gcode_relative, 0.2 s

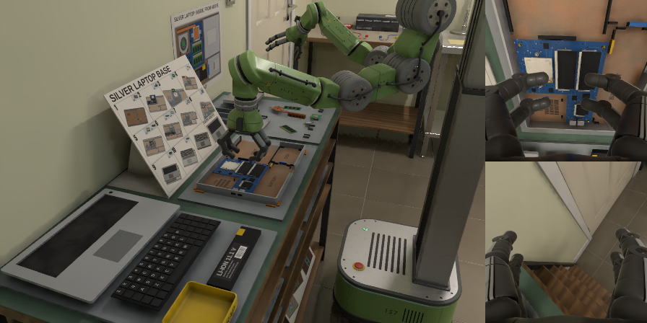R 611 -339 959, 62 -35 -70, -74 -57 -36, 126, tips 18 -74 147, 18 74 147, -18 74 147, -18 -74 147. L 486 491 856, 3 0 -100, -100 0 -3, 42, tips 18 29 131, 18 -29 131, -18 -28 131, -18 28 130. Base. Camera 129 1441 1392, 31 -82 -47, -94 -35 -1

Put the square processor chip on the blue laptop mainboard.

T2 G91 G1 X-0.1 Y0.5 Z19.7 A0.0 B0.0 C0.0 S41.6
